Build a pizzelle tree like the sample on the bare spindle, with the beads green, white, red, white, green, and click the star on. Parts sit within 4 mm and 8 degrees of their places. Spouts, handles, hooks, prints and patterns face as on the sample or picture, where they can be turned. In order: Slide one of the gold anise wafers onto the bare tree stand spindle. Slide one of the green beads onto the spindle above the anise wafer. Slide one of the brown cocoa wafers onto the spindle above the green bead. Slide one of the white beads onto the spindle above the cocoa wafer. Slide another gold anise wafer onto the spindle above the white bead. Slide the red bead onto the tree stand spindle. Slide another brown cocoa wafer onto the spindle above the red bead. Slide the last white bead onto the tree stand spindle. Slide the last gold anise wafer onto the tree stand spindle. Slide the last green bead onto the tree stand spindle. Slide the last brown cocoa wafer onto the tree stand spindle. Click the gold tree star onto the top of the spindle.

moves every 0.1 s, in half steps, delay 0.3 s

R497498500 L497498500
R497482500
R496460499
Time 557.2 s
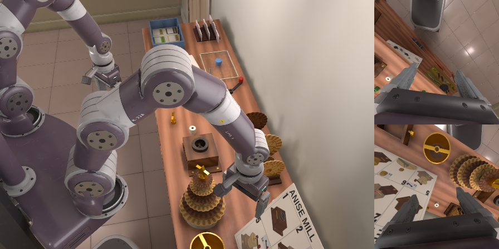C547 R533713370499600500427500568094e490600367 L428718483500600500427500568094e404601459

R496442499
R496432499
R497448500
R499476499
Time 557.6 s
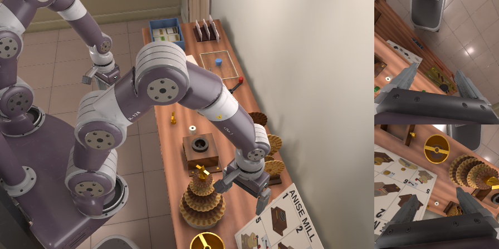C547 R533706370500600500427500568094e485597366 L428718483500600500427500568094e404601459

hold
R499500499
hold
hold
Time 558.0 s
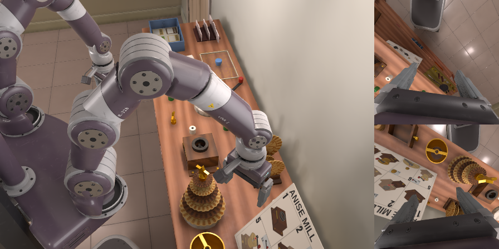C547 R533699370500600500427500568094e482594366 L428718483500600500427500568094e404601459

hold
R493496499
hold
hold
hold
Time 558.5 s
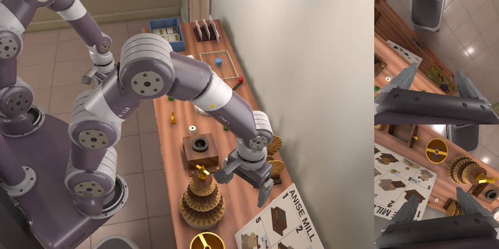C547 R533699370499600500427500568094e482594366 L428718483500600500427500568094e404601459

L499500501501502499500
L501498514504508498500
L507496538511520496500
L514492566521536494500
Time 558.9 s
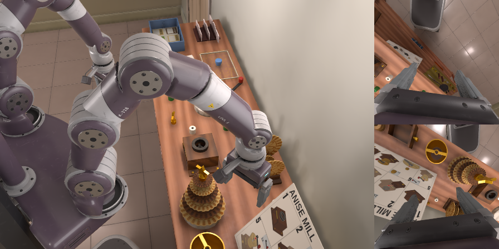C547 R533699370499600500427500568094e481594366 L428718483500600500427500568094e404601459

L523486589529552494500
L532478611539566495500
L542466631549578496500
L550454643555590498500
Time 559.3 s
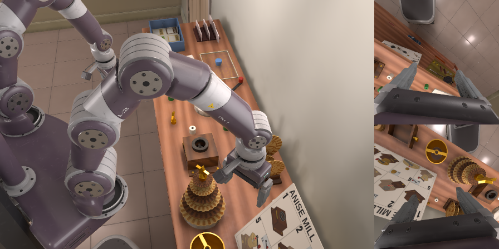C547 R533699370499600500427500568094e481594366 L431717494504599510442494581094e403602460

L557442644561602503500
L558430637567610511500
L557422625573614517500
L555420607576618522500
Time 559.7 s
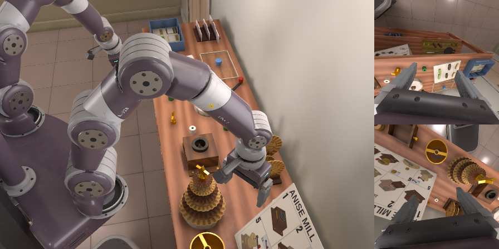C547 R533699370499600500427500568094e481594366 L441710522521590537498462593094e403603465

L545426582577618528500
L531438559576616532500
L512456537573614535500
L494474522568610538500
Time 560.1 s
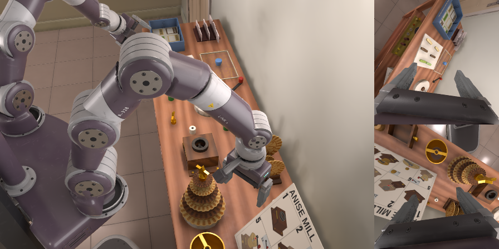C547 R533699370499600500427500568094e481594366 L454695547550571550566432532094e401605474

L474492509561602540500
L456504501552592538500
L445512496543582536500
L440516495535570533500
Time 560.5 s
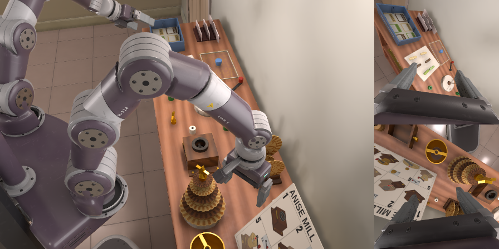C547 R533699370499600500427500568094e481594366 L455688554567565534569461439094e396609481

L440518495526558528500
L447516496519546524500
L460510497511532518500
L476504497506518511500
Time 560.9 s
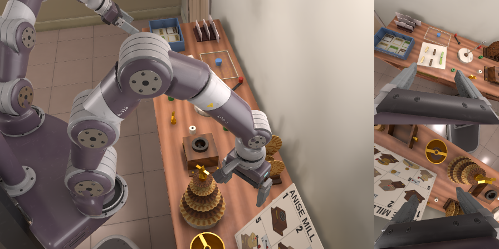C547 R532699370499600500427500568094e481594366 L444691554564575517526499404094e391612486

L489502498
L497500497
hold
hold
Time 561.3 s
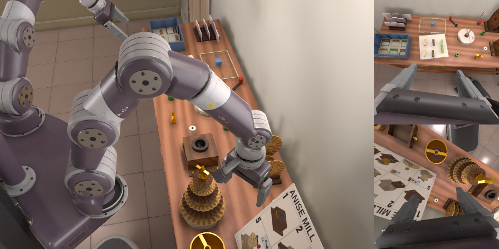C547 R532699370499600500427500568094e481594366 L436693554558581510505509401094e388614489

hold
hold
hold
L498496496
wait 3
R500500503
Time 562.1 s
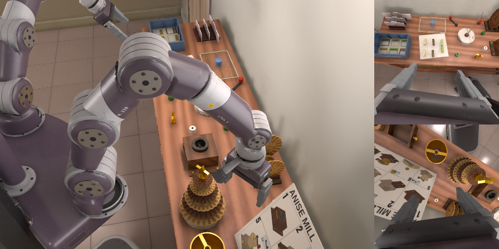C547 R533699370499600500427500568094e481594366 L436693554558581510505509401094e388614489

R506502521504500496500
R516508554509498490500
R527514596515498484500
R531516637521500479500
R526516673528502474500
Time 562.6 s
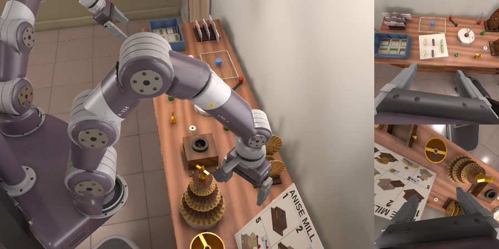C547 R534699373502600502426500568094e482594368 L436693553558581510505509401094e388614488

R515516697532504472500
R496512707534508471500
R473508706534512471500e484520590 Le500504500
R452506693532514472500
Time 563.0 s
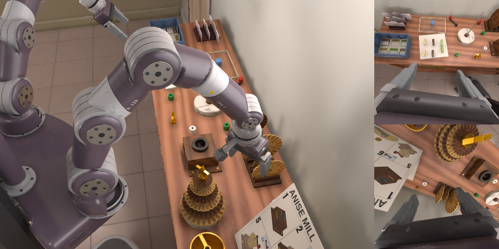C547 R539703400515598514427501568094e483597376 L437693553558581510505509401094e388614488

R435506670528516477500
R424502644524516479500
R418500614520516480500e438528573
R419502583516516482500e438528558
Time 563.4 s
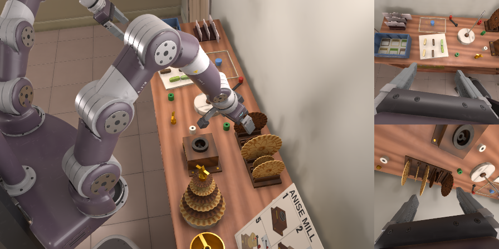C547 R535707443536587533432500574094e481601395 L436693554558581510505509401094e388614488

R428502554510514485500 L498496496
R442502532506510487500
R463504515505506491500
R482502505
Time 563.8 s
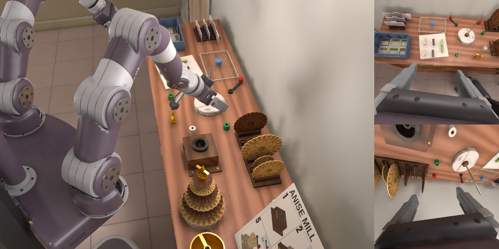C547 R518709468553576538443499582094e469607411 L436693554558581510505509401094e388614488

hold
R500498497500500500500
hold
hold
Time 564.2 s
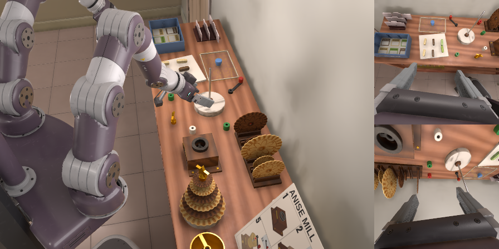C547 R509709473560571537447500585094e462609417 L436693554558581510505509401094e388615488

B501500497
B503501486
B506502470
B509503454
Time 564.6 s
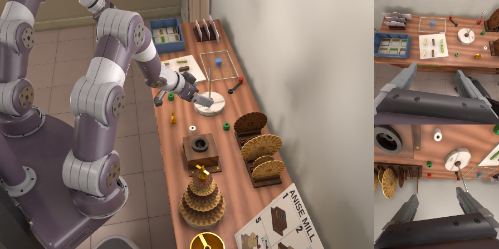C547 R509709473560571537447500585094e462609417 L436693554558581510505509401094e388615488

B511504442
B513504435
B514504433
B513504436
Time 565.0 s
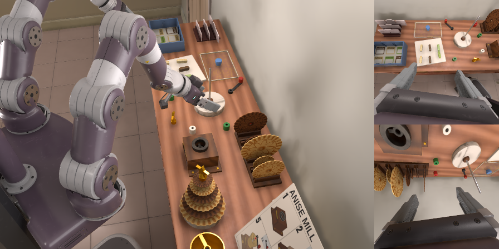C547 R517709466563571532455500589094e466609414 L451693552558581505497509400094e398615491

B511504442
B509503453
B506502468
B503501485
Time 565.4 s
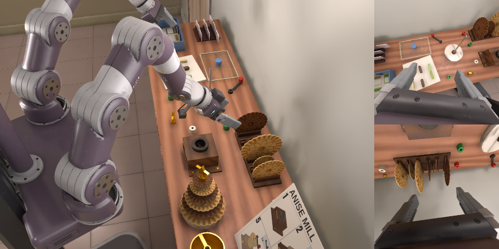C547 R534710447568571519473500596094e473609405 L486693544558581494478509403094e421615494

hold
hold
hold
hold
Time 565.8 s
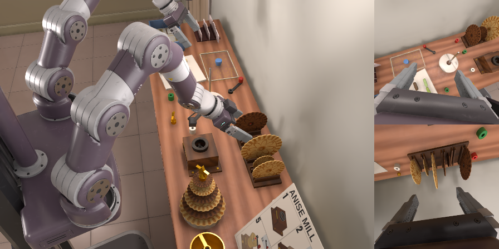C547 R541710435570571512483500599094e475609400 L503693537557581488468509406094e433614494

hold
R499502497 L499500497
R499512497e500516500 L497512497e502516501
R499528497e500532500 L497528497e502534501
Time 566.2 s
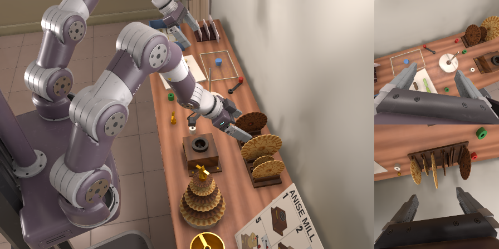C547 R541709435570571512483500599094e476609401 L503693537557581488468509406094e433615494

R499538497e500542500 L499538497e502544501
R499536497e500538500 L501534498e502540501
R499524496e500526500 L499522496e502528501
L499506496
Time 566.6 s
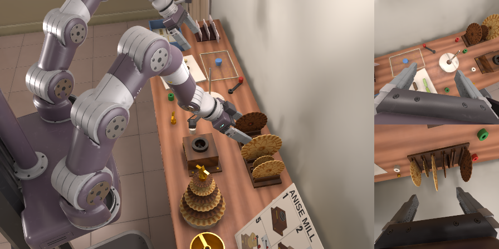C547 R541713435570571512483500599094e476612401 L502697537557581488468509406094e433618494

hold
hold
hold
hold
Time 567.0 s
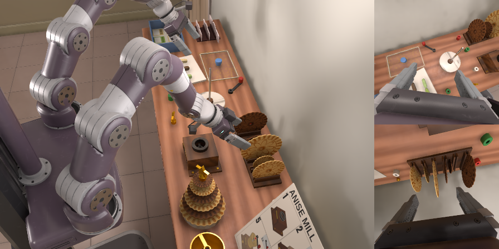C547 R541718435570571512483500598094e476618400 L503702537557581488468509406094e433624494

R504512501500500500460
R507524505500500500460
R507526505500500500460
R508520503502498501468
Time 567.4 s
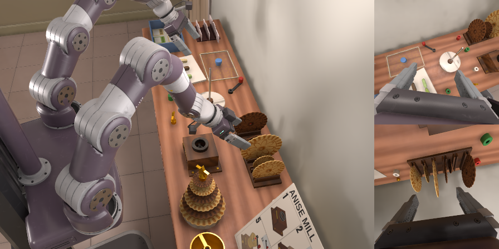C547 R541719436570571512483500598094e476618401 L503702537557581488468509406094e433624494

R503510499
R499502497
hold
hold
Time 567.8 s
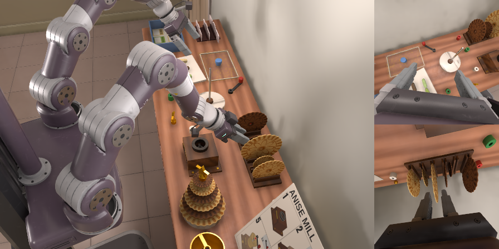C547 R543724437569571513482500598026e478622403 L503702537557581488468509406094e433624494

hold
hold
R501498496
R502498494
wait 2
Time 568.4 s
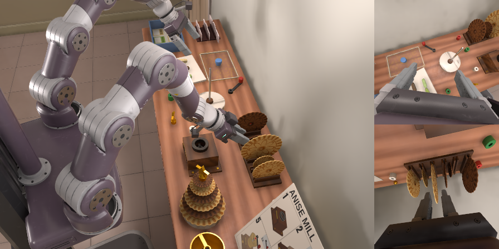C547 R543724437569571513482500598026e479623403 L503702537557581488468509406094e433624494

hold
R499498497501500498540
R499498497501500498540
R499498497500500500540
R499498497500500500528
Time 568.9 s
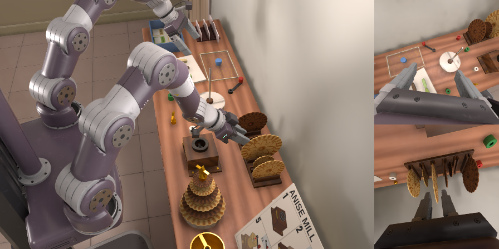C547 R543724437569571513482500598026e479623403 L503702537557581488468509406094e433624494

hold
hold
hold
hold
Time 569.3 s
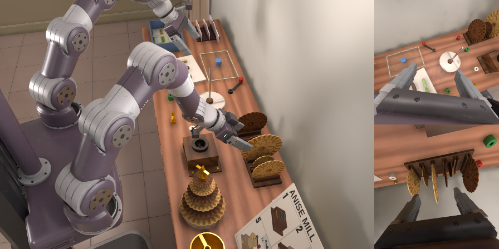C547 R543724437570571513482500598087e479623403 L503702537557581488468509406094e433624494

R508506496500500500461
R514516496
R520522498
R523524500500502500500
R519520500
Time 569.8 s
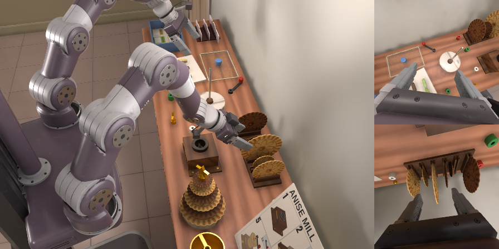C547 R544725436570571513482500598057e479623403 L503702537557581488468509406094e433624494

R513510500
R505502498
hold
hold
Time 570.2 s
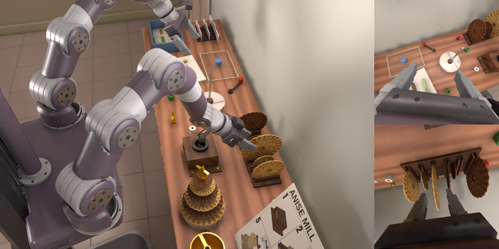C547 R549730437570571512483500599048e483628405 L503702537557581488468509406094e433624494

R499500497
R498500499500500500478
R497498501
R499498502
R497498501
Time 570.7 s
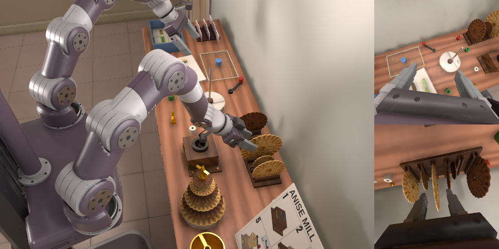C547 R549731437570571512483500599048e484629405 L503702537557581488468509406094e433624494

R498498499
hold
R499498497500500500484
hold
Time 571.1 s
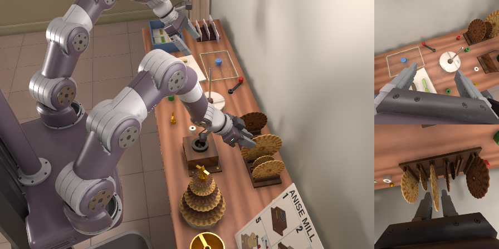C547 R549731438570571512483500599026e484629405 L503702537557581488468509406094e433624494

hold
hold
hold
hold
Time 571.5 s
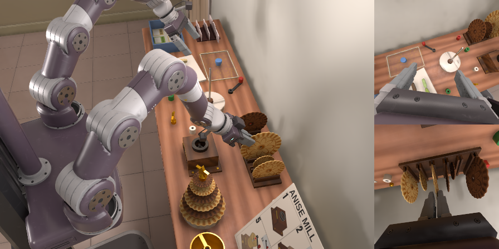C547 R549731438570571512483501599010e483629405 L503702537557581488468509406094e433624494

hold
R499498496502500501503
hold
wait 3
R499500497500500500497
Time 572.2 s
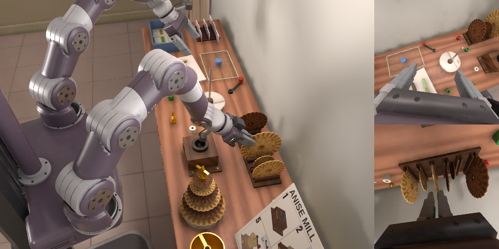C547 R549730438569571512483500599013e484629405 L503702537557581488468509406094e433624494

hold
R499498497
hold
hold
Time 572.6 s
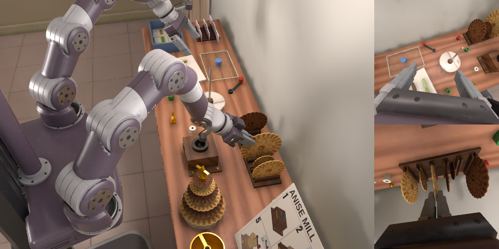C547 R549731438569571512483500599010e484629405 L503702537557581488468509406094e433624494

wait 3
R499498497500500500503
R499498497500500500503
hold
hold
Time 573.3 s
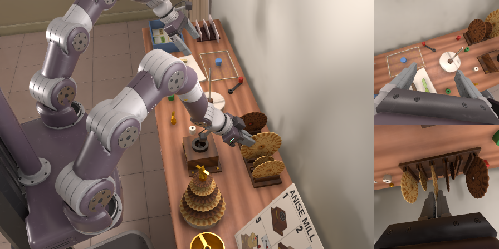C547 R549731438569571512483500599010e484629405 L503702537557581488468509406094e433624494

hold
hold
R499498497500500500494
hold
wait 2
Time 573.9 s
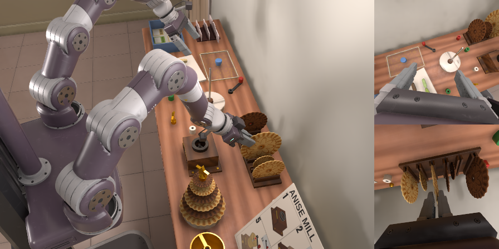C547 R549731438569571512483500599013e484629405 L503702537557581488468509406094e433624494

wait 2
R499486497
R499472497
R499458497
R499446497
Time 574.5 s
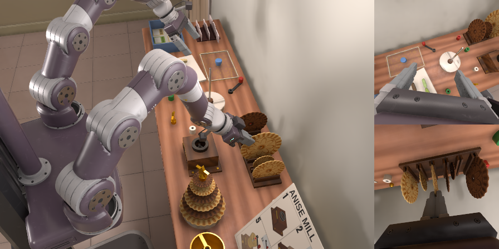C547 R549730438569571512483500599004e484629405 L503702537557581488468509406094e433624494

R498430495
R496412499
R489402502504500499500
R480398508510500501500
